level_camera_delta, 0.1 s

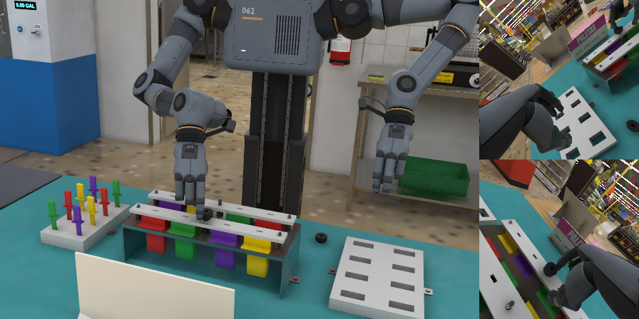R -75 469 960, 0 100 -1, 1 -1 -100, 24, tips 17 21 124, 26 78 126, 6 44 75, -13 40 66. L 339 426 1025, 1 100 -1, 32 0 95, 44, tips 17 -17 124, 26 -77 125, 6 -77 125, -13 -40 67. Base. Camera 622, 1 35 94, 100 -4 0

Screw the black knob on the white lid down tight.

R499501519501500500496t500500500i499492499m500500500r500500500 L499499501500500500501t500500500i500500500m500500500r500500499 B500500500
